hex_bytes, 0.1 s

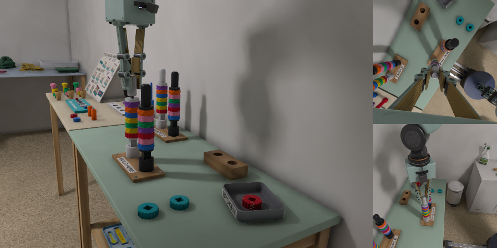R -155 128 890, 0 100 0, -60 0 -80, 25. Camera 377, 1 27 96, 100 -3 0

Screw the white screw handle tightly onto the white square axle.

7FF8008007FD8009EBFFF
